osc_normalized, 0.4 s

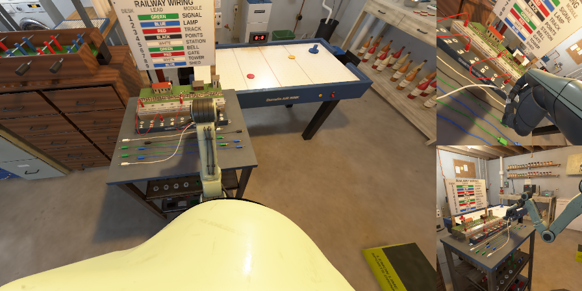R 584 172 112, 10 -7 -99, 94 34 7, 0, tips 22 43 128, 25 68 131, 8 54 75, -13 51 68. Base. Camera 101 15 668, 57 12 -81, 20 -98 0

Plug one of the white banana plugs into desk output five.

[0.327, 0.453, 0.119, 0.409, 0.210, 0.100, 1.00, 0.000, 0.000, 0.000, 0.000, 0.000, 0.000, 0.000, 0.000, 0.000, 0.000, 0.000, 0.000, 0.000, 0.000, 0.000]
